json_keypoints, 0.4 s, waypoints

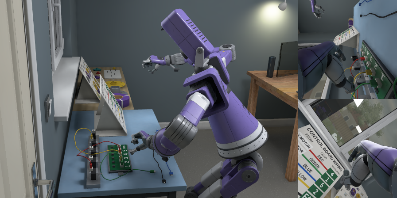R 467 -424 335, 71 -7 -70, 65 44 62, 14, tips 17 27 106, 17 67 108, 7 43 74, -10 40 66. L 392 177 108, 86 1 -51, -15 96 -24, 33, tips 16 -13 112, 16 -78 110, 7 -44 74, -10 -40 66. Base. Camera 0 1576 843, 20 -92 -32, -97 -22 3
{"right": {"points": [381.9, -415.1, 418.4, 456.5, -431.4, 324.2, 478.5, -416.5, 345.1], "thumb": [17.5, 26.6, 106.4], "index": [17.2, 67.5, 107.8], "middle": [6.6, 43.4, 74.3], "ring": [-9.9, 40.5, 66.2]}, "left": {"points": [288.4, 176.5, 168.9, 387.7, 202.8, 101.3, 395.6, 151.8, 114.1], "thumb": [15.8, -12.7, 112.2], "index": [16.2, -78.1, 110.0], "middle": [6.5, -43.8, 74.1], "ring": [-10.2, -40.2, 66.0]}, "base": [0.0, 0.0, 0.000]}

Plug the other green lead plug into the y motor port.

{"right": {"points": [381.9, -415.2, 418.2, 456.3, -431.5, 323.9, 478.5, -416.5, 344.9], "thumb": [16.8, 26.2, 106.7], "index": [17.1, 68.1, 107.5], "middle": [6.6, 43.5, 74.4], "ring": [-9.9, 40.6, 66.2]}, "left": {"points": [301.9, 187.5, 190.9, 377.8, 184.6, 96.3, 381.5, 149.4, 107.6], "thumb": [16.5, -23.0, 106.9], "index": [16.7, -67.3, 107.7], "middle": [5.7, -43.8, 74.1], "ring": [-10.3, -40.0, 66.3]}}
